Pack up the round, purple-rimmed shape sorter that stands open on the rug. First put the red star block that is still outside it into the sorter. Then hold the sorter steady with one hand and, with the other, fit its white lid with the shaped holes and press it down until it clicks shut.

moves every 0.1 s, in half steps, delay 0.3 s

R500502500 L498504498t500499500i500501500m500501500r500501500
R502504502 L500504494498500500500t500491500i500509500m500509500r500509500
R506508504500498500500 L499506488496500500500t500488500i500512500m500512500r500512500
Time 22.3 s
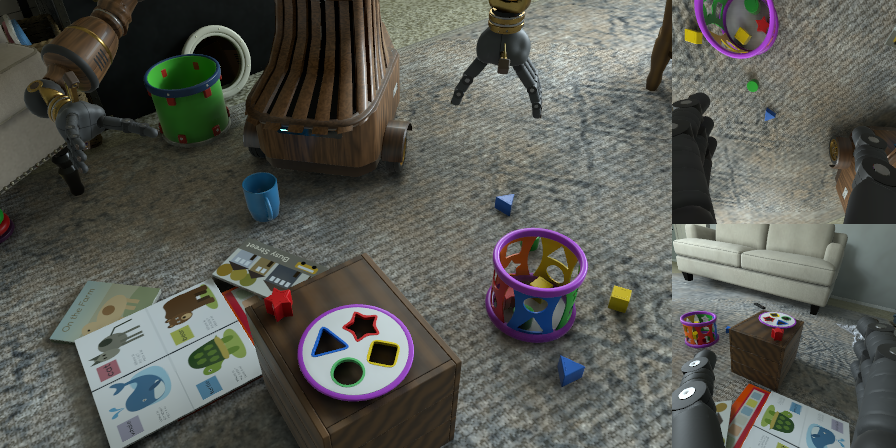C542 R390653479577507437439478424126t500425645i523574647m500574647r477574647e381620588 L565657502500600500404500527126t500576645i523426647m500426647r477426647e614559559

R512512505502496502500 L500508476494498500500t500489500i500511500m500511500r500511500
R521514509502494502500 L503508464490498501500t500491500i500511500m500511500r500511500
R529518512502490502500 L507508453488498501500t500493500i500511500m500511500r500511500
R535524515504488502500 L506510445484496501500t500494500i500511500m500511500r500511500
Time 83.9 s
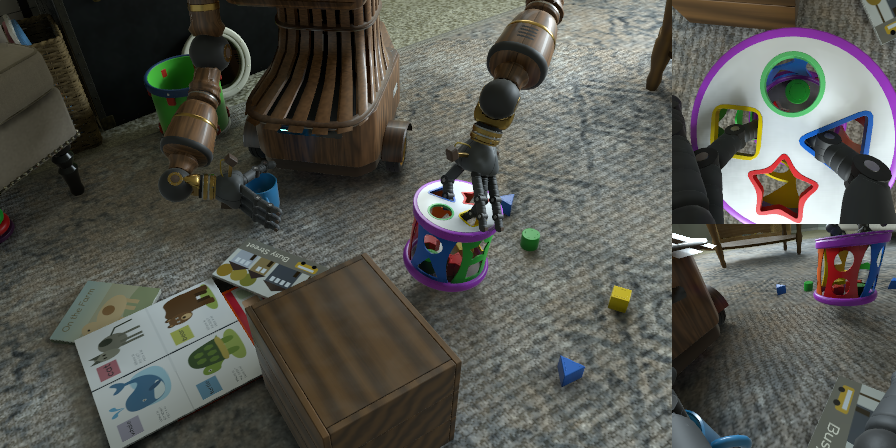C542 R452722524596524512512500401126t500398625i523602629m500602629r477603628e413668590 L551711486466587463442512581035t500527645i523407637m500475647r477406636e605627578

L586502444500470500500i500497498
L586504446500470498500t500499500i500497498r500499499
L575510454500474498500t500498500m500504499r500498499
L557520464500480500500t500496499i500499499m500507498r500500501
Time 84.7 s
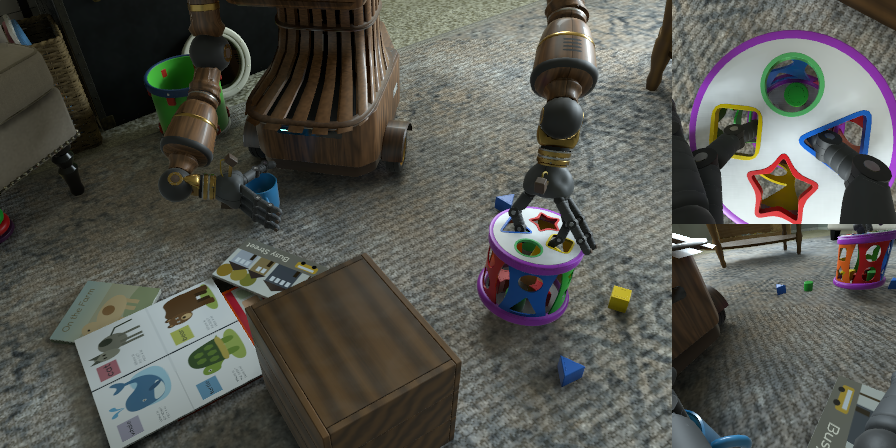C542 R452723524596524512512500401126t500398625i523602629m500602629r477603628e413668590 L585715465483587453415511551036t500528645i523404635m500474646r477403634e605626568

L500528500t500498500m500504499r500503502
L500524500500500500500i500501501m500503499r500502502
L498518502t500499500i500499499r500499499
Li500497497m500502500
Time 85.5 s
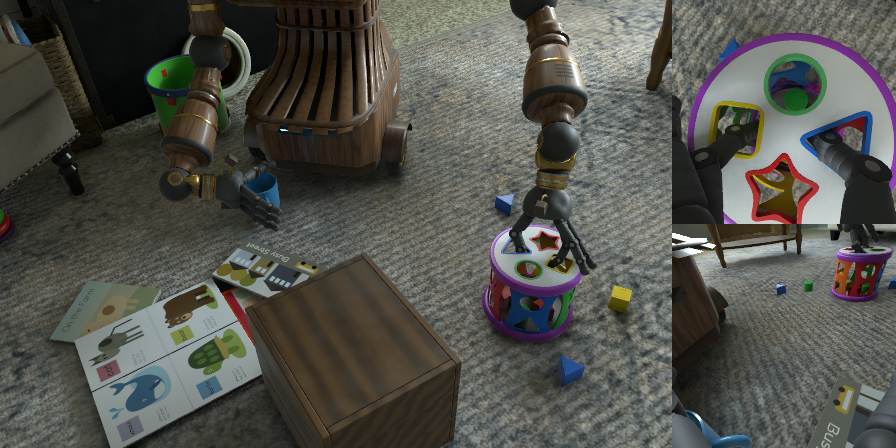C542 R452722524596524512512500401126t500398625i523602629m500602629r477603628e413668590 L586727464485587452414513550036t500529645i523407636m500475647r477403634e595639568

L500504500t500501500i500504502m500499500
Lt500502500m500498500
Lt500504500i500501500m500496500
Lt500505500i500502501m500495500
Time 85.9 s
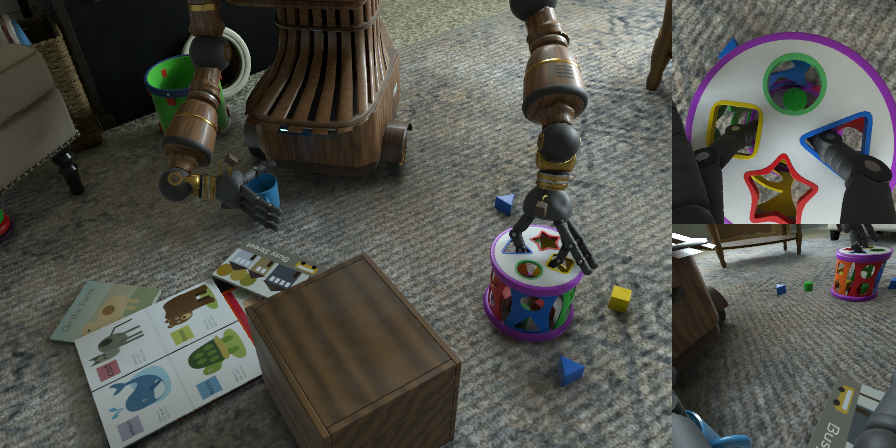C542 R452722524596524512512500401126t500398625i523602629m500602629r477603628e413668590 L586727464485587453414512550036t500529645i523404635m500475647r477400632e595639568

Lt500511500i500494495m500489500r500499500
Lt500513500i500491493m500490500r500498499
Lt500510500i500487490m500492500r500496496
Lt500503500r500497497
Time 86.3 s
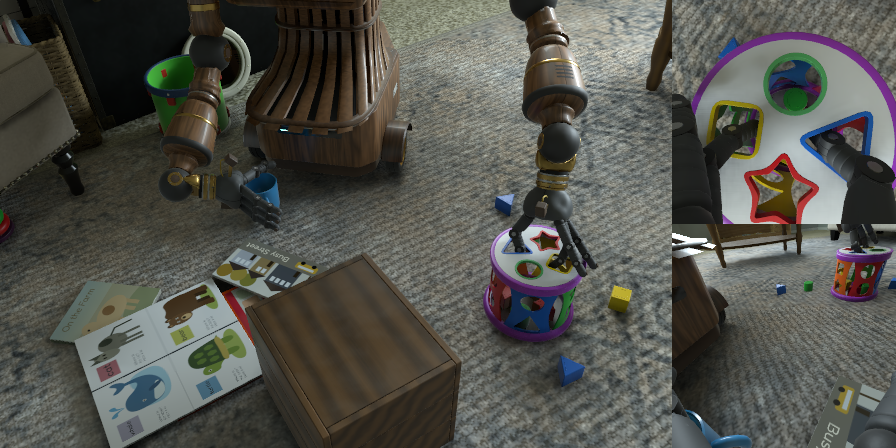C542 R452722524596524512512500401126t500398625i523602629m500602629r477603628e413668590 L586727464485587453414513550043t500532645i523412640m500471647r477401632e595639568

Li500494495
L504492504i500496497
L505480510i500496496
L505472516i500496496
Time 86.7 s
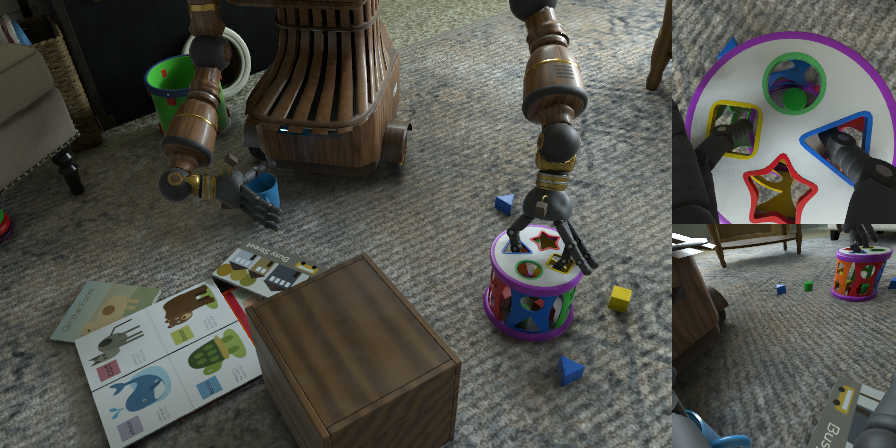C542 R452722524596524512512500401126t500398625i523602629m500602629r477603628e413668590 L586727464485587453414512550062t500542645i523403634m500462647r477399631e595639568

L507470518i500496496r500497497
L507464518r500497498
L507460518502500500500t500499500i500498499
L505454516508498499500r500496496
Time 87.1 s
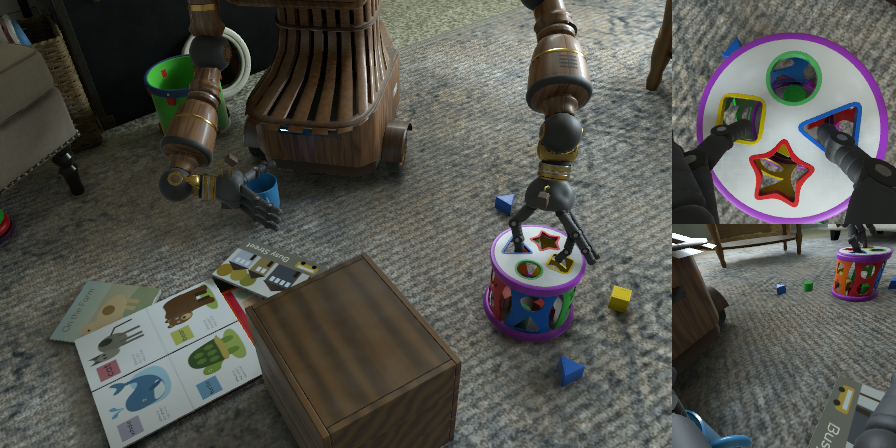C542 R452722524596524512512500401126t500398625i523602629m500602629r477603628e413668590 L587722467485587453414512550061t500541645i523400631m500462647r477401632e599634570

L505448514512496497500r500498498
L505454512512498497500
L503468508510498499500
L500484502508498499500
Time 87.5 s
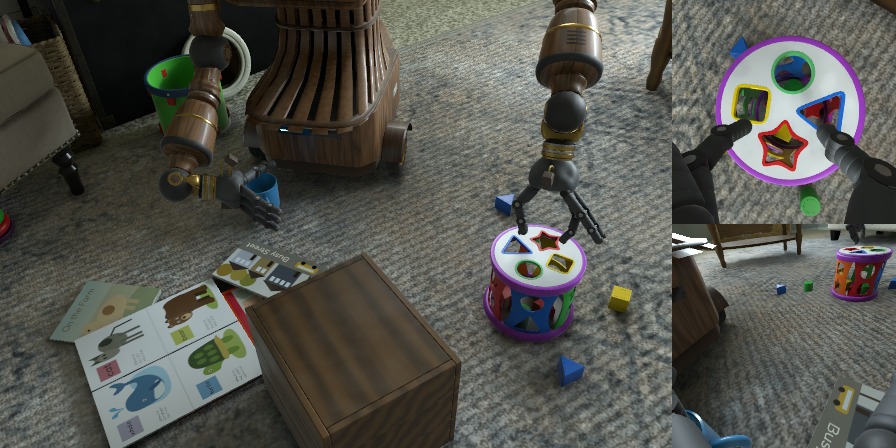C542 R452722524596524512512500401126t500398625i523602629m500602629r477603628e413668590 L588712471486589456414511549061t500541645i523397629m500462647r477398630e608619569

hold
hold
hold
hold
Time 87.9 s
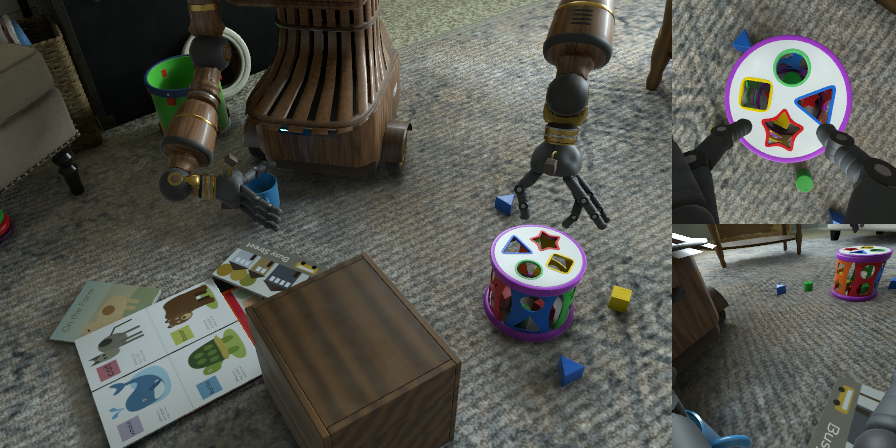C542 R452722524596524512512500401126t500398625i523602629m500602629r477603628e413668590 L589706473488591461413509549061t500540645i523397629m500462647r477397629e614603562

hold
L500504496
L500506496
hold
hold
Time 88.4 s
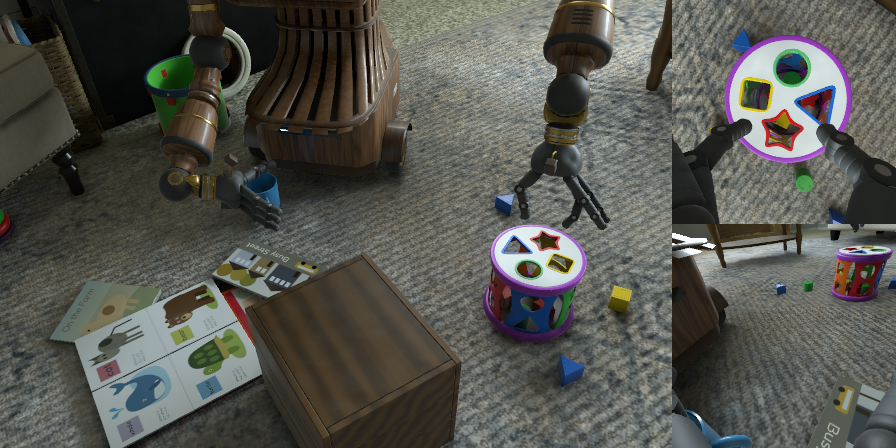C542 R452722524596524512512500401126t500398625i523602629m500602629r477603628e413668590 L589706473488591461413509549061t500540645i523397629m500462647r477397629e614603562

hold
hold
hold
hold
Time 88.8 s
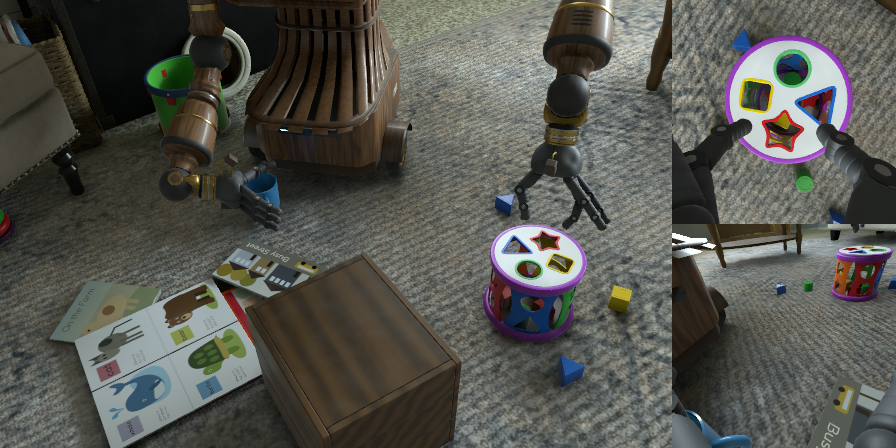C542 R452722524596524512512500401126t500398625i523602629m500602629r477603628e413668590 L589706473488591461413509549061t500540645i523397629m500462647r477397629e613604563

hold
hold
hold
hold
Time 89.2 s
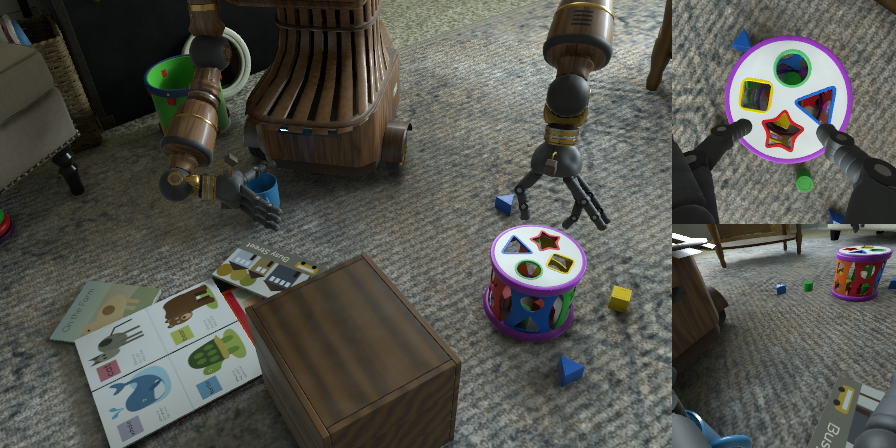C542 R452722524596524512512500401126t500398625i523602629m500602629r477603628e413668590 L589706473488591461413509549061t500540645i523397629m500462647r477397629e613604563

hold
hold
hold
hold
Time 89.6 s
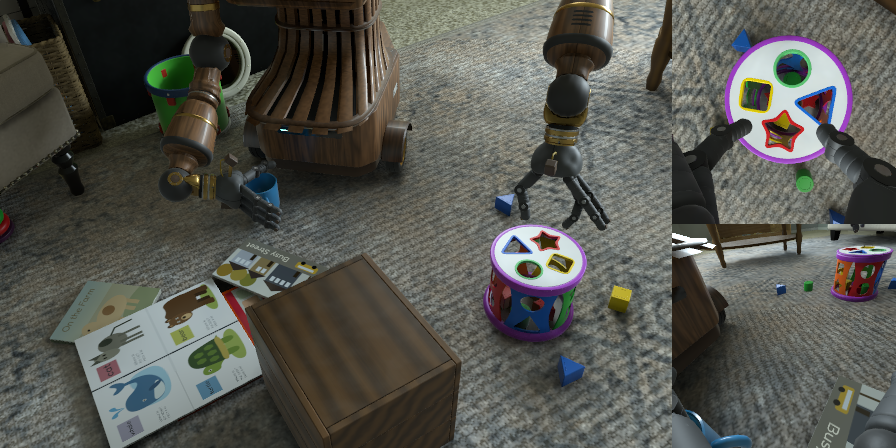C542 R452722524596524512512500401126t500398625i523602629m500602629r477603628e413668590 L589706473488591461413509549061t500540645i523397629m500462647r477397629e613604563

done
